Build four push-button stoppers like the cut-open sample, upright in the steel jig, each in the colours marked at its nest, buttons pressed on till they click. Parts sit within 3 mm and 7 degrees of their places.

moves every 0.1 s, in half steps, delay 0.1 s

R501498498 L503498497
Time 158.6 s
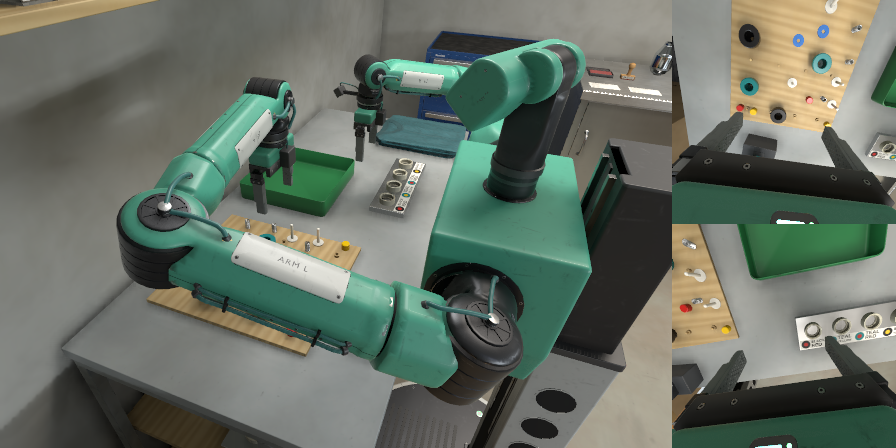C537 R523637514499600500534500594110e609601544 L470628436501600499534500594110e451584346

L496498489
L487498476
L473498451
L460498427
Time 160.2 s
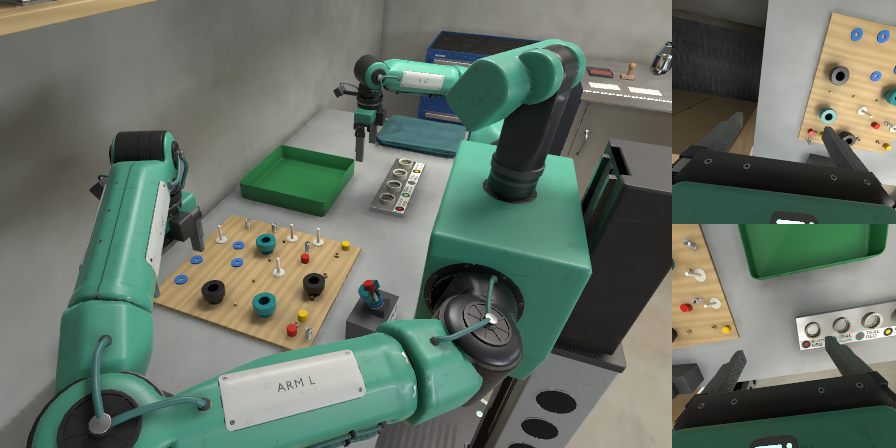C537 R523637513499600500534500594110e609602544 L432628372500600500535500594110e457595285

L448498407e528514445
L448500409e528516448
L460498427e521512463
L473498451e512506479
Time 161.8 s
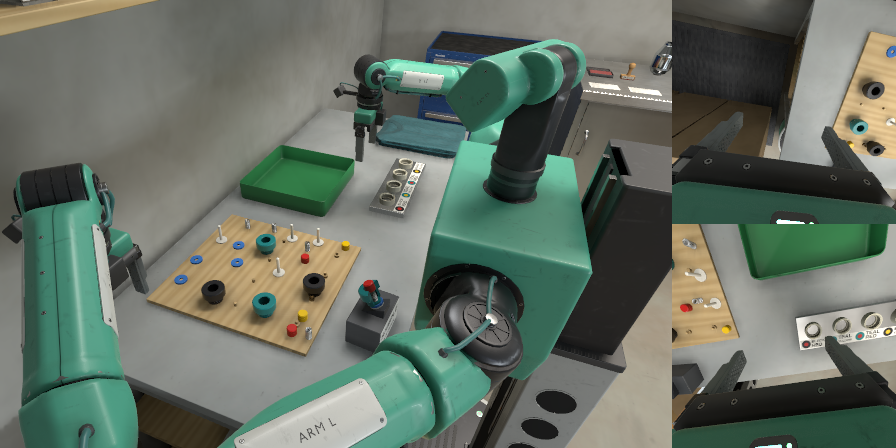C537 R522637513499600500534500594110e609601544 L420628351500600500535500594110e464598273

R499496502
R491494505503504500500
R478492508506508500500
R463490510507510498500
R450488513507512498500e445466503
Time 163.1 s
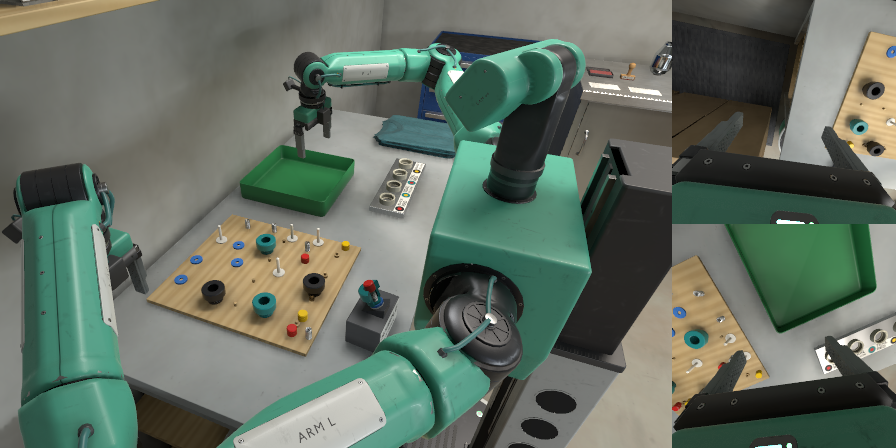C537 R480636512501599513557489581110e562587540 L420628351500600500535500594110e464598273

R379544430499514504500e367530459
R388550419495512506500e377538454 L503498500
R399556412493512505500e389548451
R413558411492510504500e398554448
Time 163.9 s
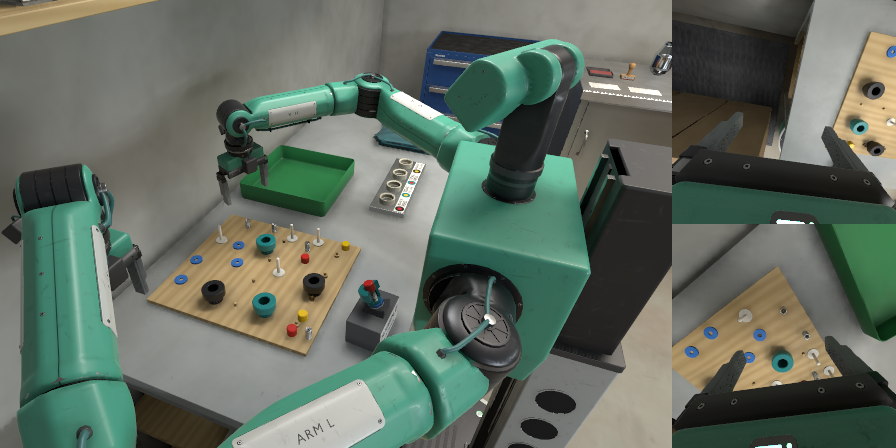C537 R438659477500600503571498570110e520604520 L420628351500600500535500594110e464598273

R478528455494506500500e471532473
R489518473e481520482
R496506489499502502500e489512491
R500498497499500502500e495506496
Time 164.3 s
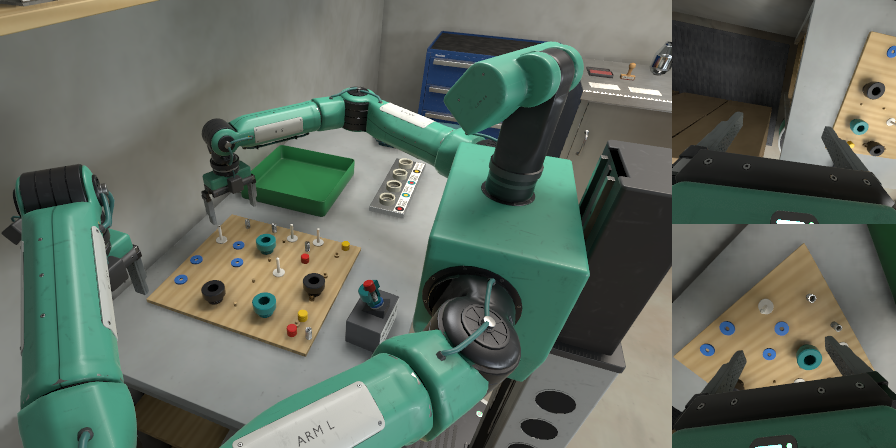C537 R434664470501600501573499568110e516609516 L420628351500600500535500594110e464598273

hold
hold
hold
hold
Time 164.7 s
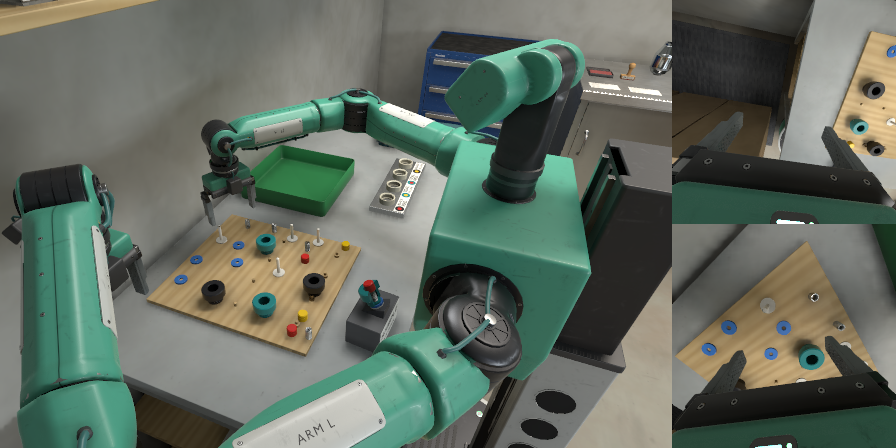C537 R434664470500600500573500568110e516609516 L420628351500600500535500594110e464598273

R504498501
R506496502
hold
hold
hold
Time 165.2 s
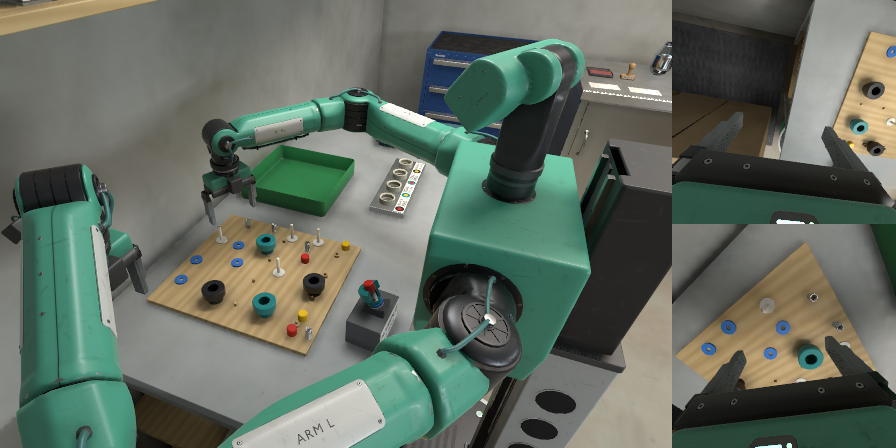C537 R435663470500600500573500568110e516609517 L420628351500600500535500594110e464598273

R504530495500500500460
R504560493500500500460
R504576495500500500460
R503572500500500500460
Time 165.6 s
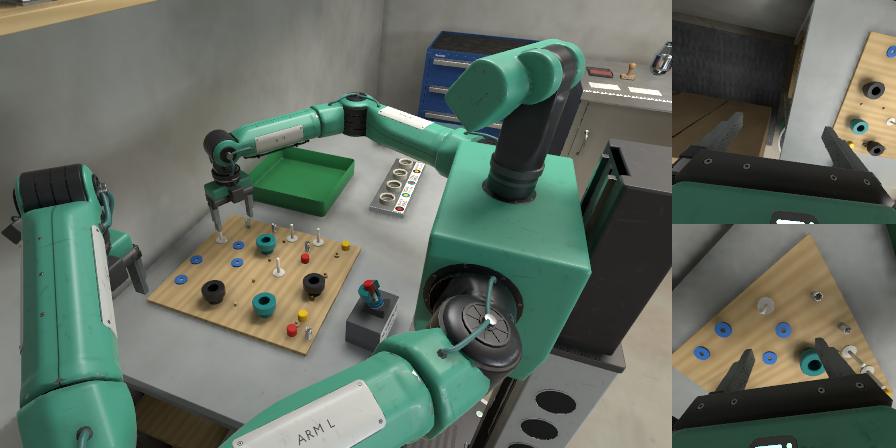C537 R435676469500600500573500568055e516614516 L420628351500600500535500594110e464598273

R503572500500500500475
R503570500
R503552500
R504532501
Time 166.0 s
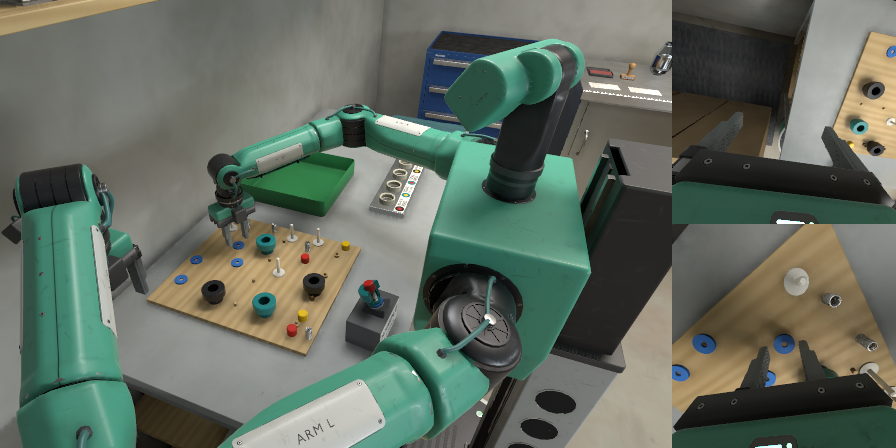C537 R435688469501600500573499568041e515621515 L420628351500600500535500594110e464598273

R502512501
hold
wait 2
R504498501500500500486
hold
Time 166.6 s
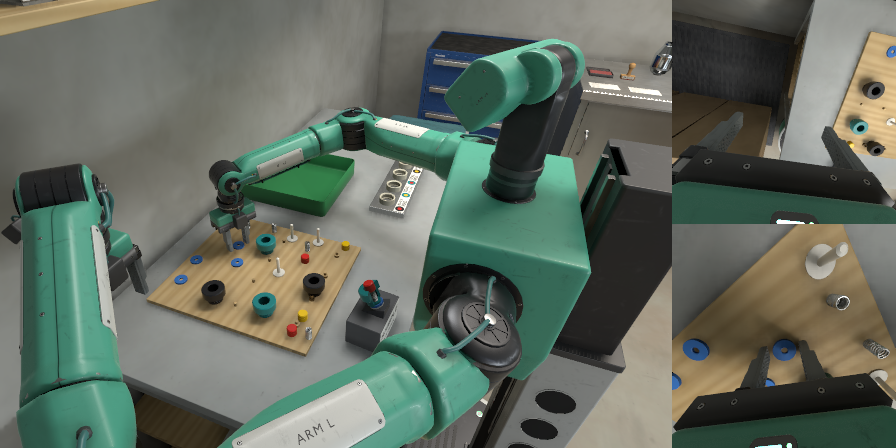C537 R435690469500600500573500568041e515622515 L420628351500600500535500594110e464598272

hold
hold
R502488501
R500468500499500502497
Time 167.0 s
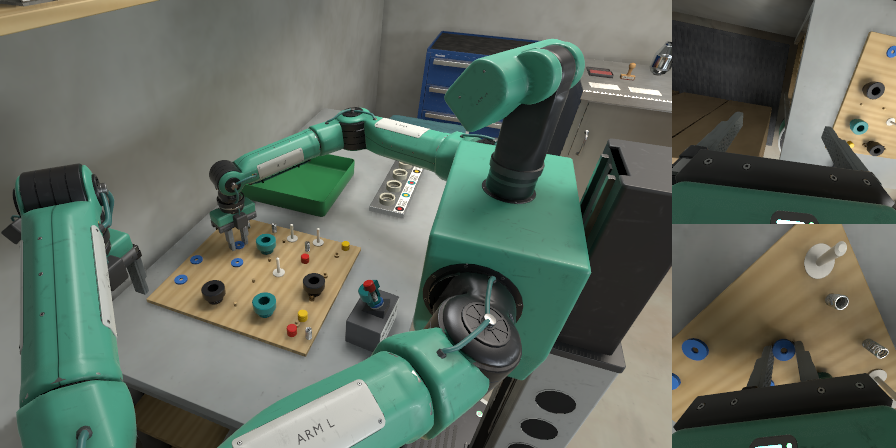C537 R435689469501600500573499568030e515621515 L420628351500600500535500594110e464598272

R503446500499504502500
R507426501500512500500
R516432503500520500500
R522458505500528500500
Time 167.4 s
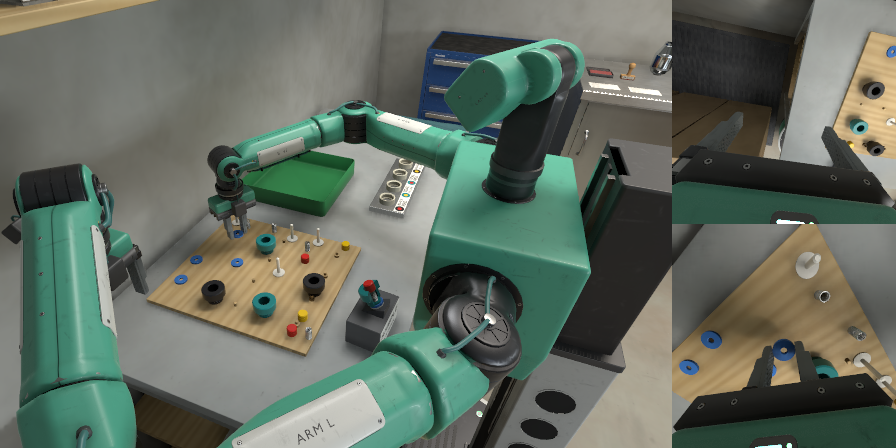C537 R437676470500600500580500560029e517615517 L420628351500600500535500594110e464598273

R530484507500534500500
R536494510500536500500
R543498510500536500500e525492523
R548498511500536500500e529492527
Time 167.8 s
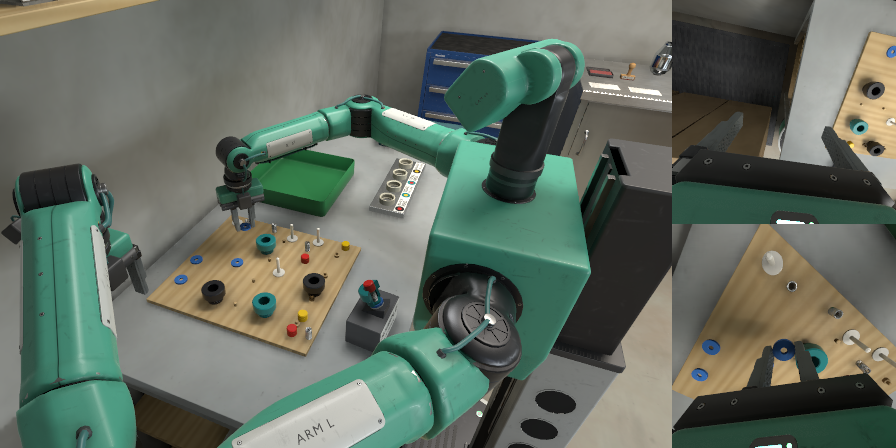C537 R443675471500600500591500541029e522614522 L420628351500600500535500594110e464598273

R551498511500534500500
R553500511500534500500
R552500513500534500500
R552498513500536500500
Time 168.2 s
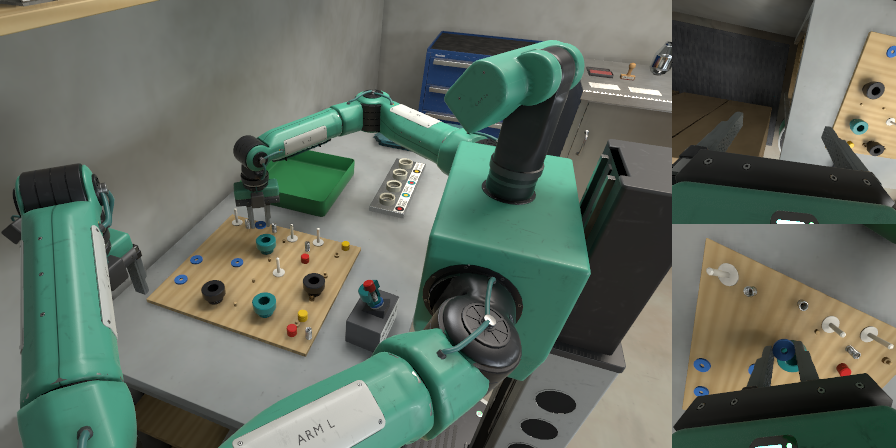C537 R454675474499600500599501516029e530613528 L420628351500600500535500594110e464598273

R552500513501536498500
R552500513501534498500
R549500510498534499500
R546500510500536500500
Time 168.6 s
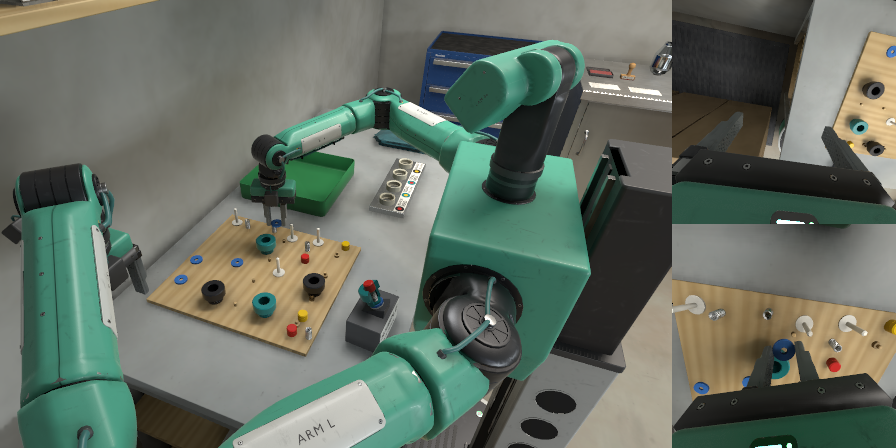C537 R464675476500600500600500490029e538614534 L420628351500600500535500594110e464598273

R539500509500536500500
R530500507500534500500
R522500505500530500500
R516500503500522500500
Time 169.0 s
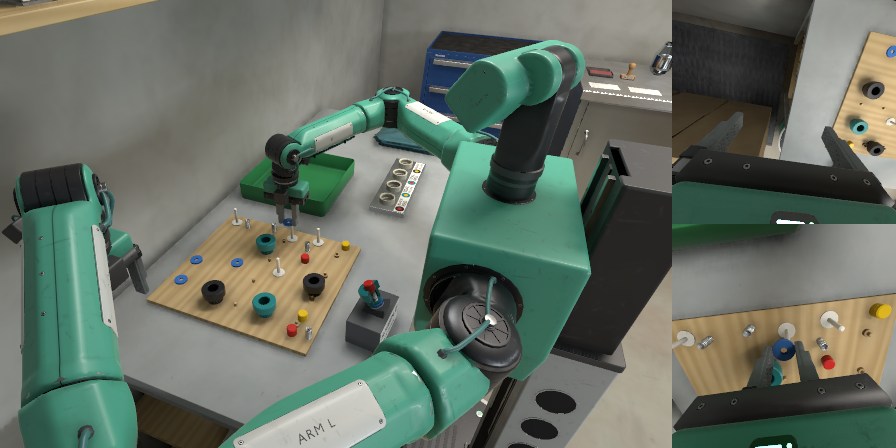C537 R471675478500600500593500464029e543614536 L420628351500600500535500594110e464598273

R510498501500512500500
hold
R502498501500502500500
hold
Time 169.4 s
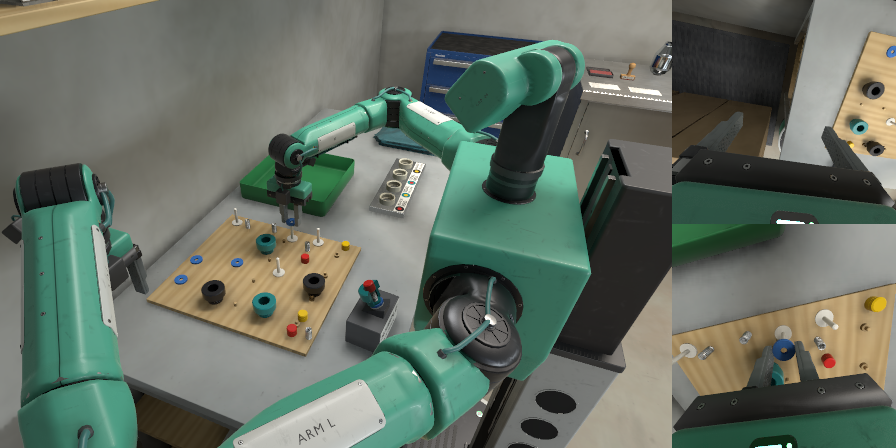C537 R471675478500600500592500460029e544614537 L420628351500600500535500594110e464598273

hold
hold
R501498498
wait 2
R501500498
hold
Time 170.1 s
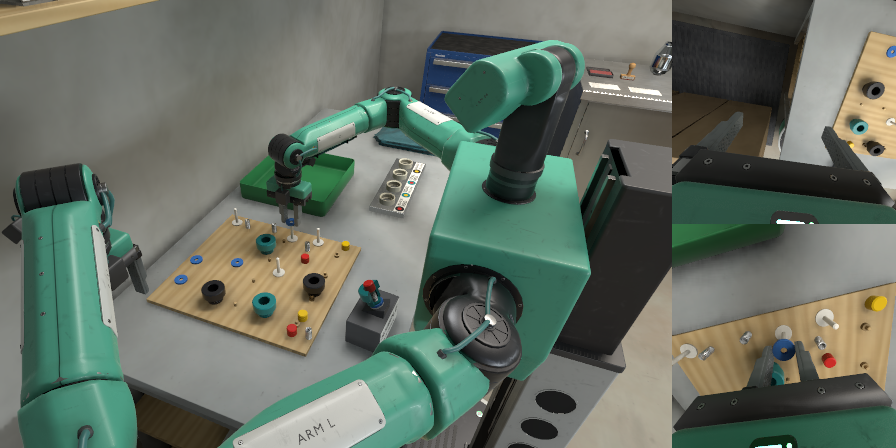C537 R471675478500600500592500460029e544614537 L420628351500600500535500594110e464598273

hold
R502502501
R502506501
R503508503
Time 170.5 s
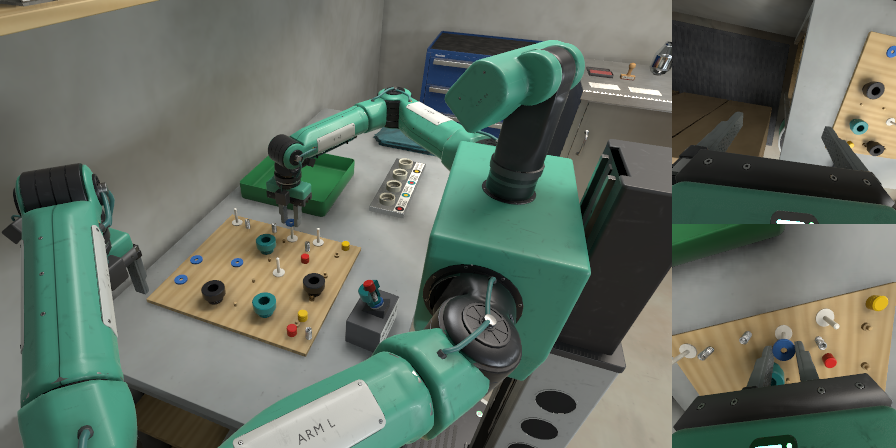C537 R471676478500600500592500460029e544615537 L420628351500600500535500594110e464598273

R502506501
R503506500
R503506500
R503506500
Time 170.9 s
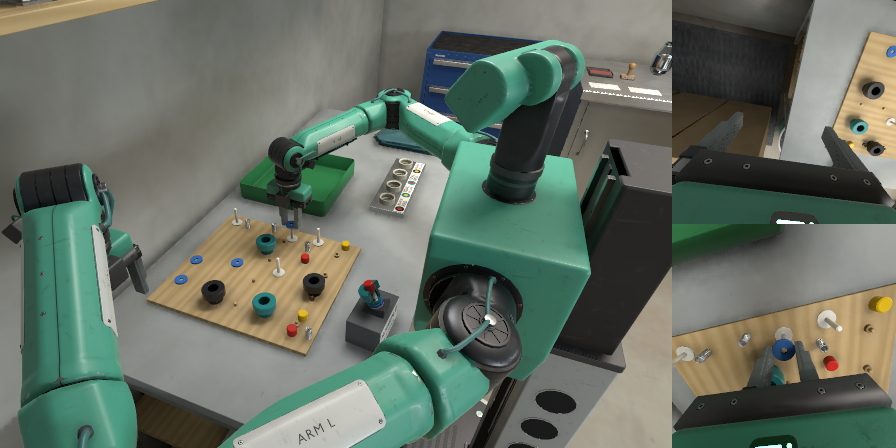C537 R471678478500600500592500460030e544615537 L420628351500600500535500594110e464598273

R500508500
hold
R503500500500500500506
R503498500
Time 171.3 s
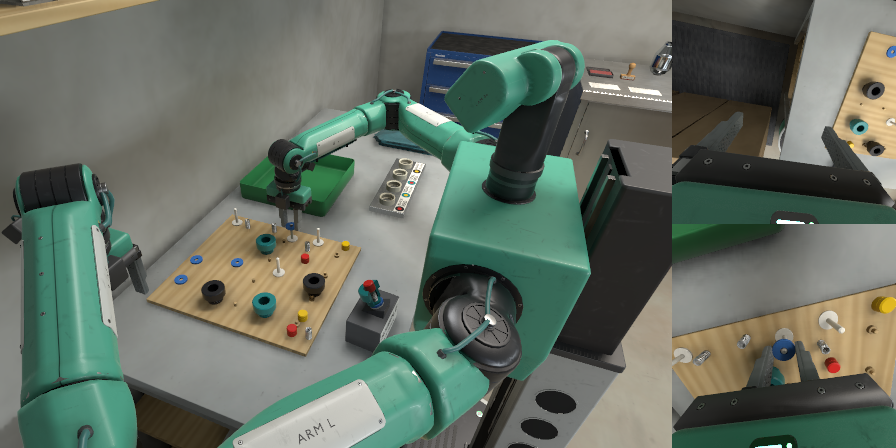C537 R471679478500600500592500460030e544616537 L420628351500600500535500594110e464598273

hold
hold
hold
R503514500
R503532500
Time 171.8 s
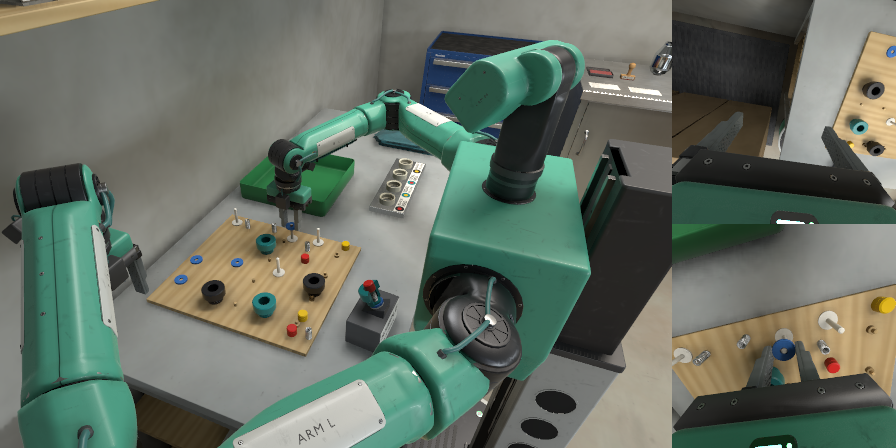C537 R471679478500600500592500460030e544616537 L420628351500600500535500594110e464598273

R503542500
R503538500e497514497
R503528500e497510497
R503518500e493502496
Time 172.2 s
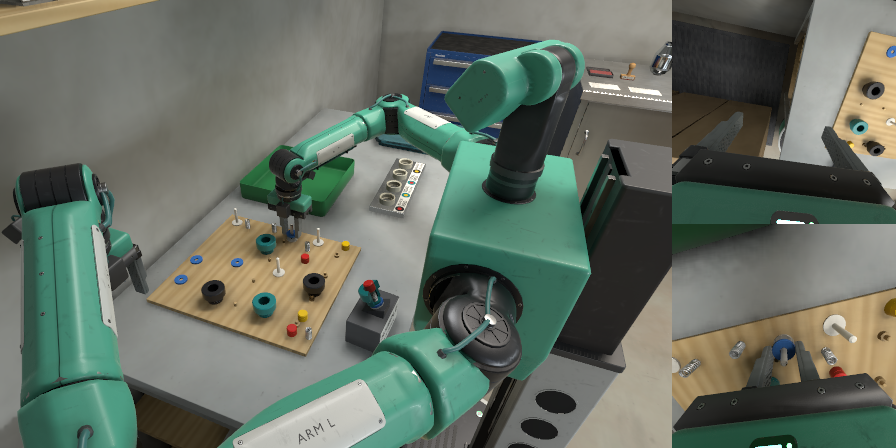C537 R471687478500600500592500460030e543619536 L420628351500600500535500594110e464597272

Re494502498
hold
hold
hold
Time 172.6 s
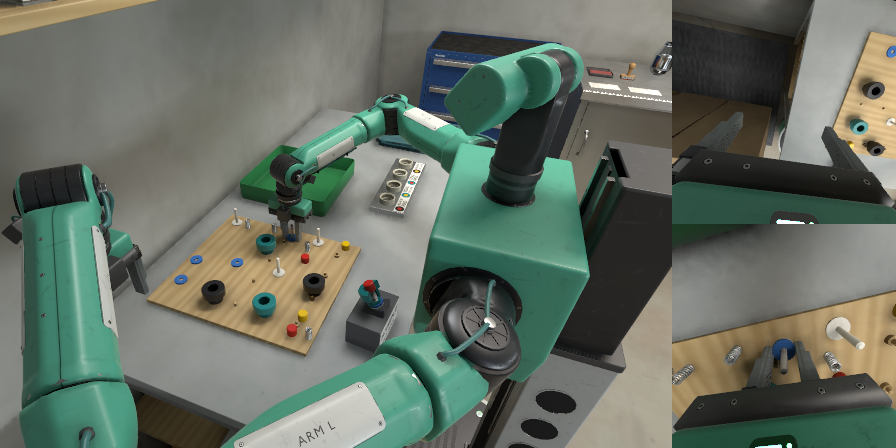C537 R471689478500600500592500460030e543619536 L420628351500600500535500594110e464599273

hold
R503500500500500500510
R501500498500500500508
hold
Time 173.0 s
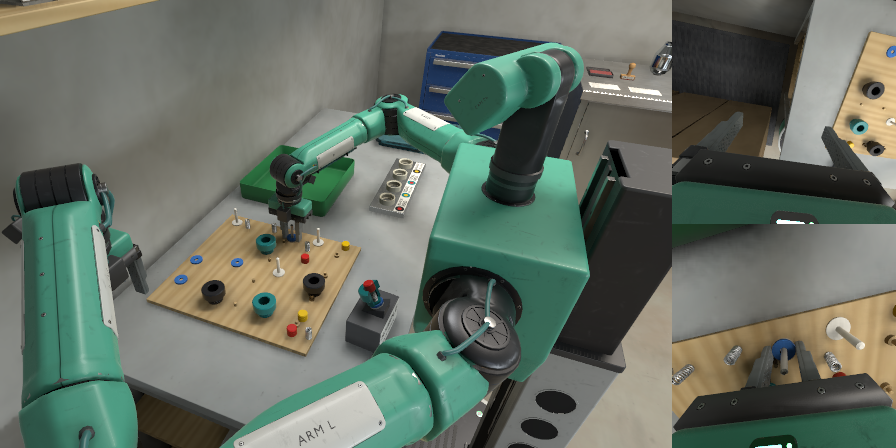C537 R471689478500600500592500460038e543619536 L420628351500600500535500594110e464599273

hold
R502494501
R502482501
R502470501
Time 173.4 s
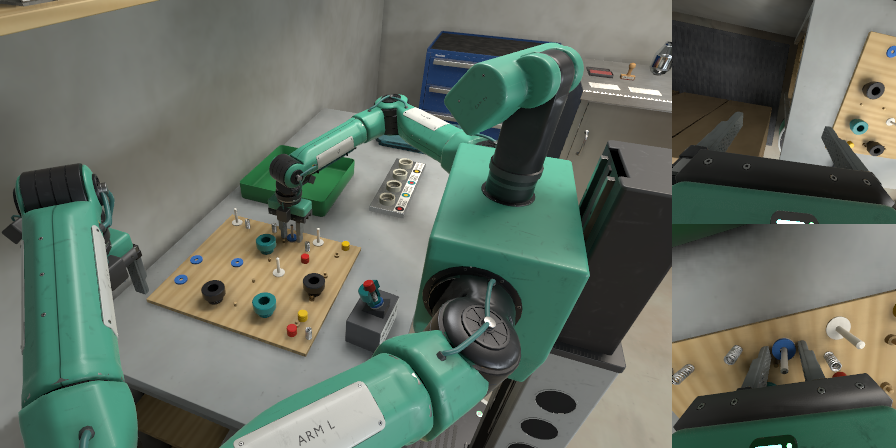C537 R471688478500600500592500460038e543619536 L420628351500600500535500594110e464599273

R503476500
hold
hold
hold
R500498500500500500461
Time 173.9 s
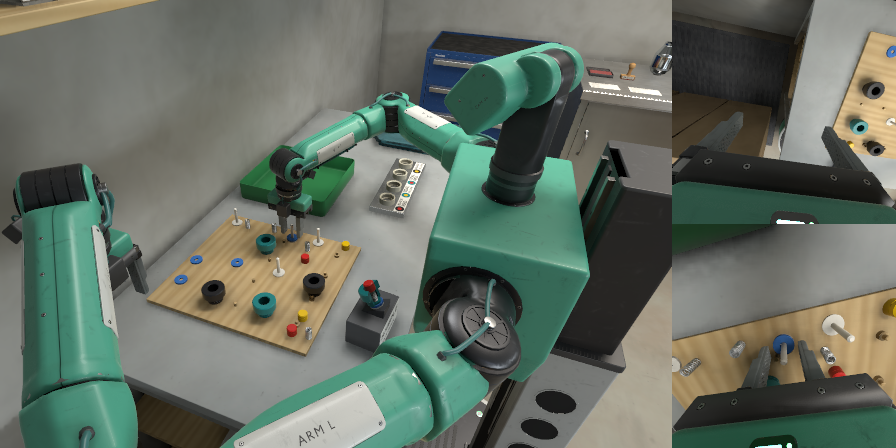C537 R471685478500600500592500460038e543618536 L420628351500600500535500594110e464599273

hold
R503498500
hold
hold
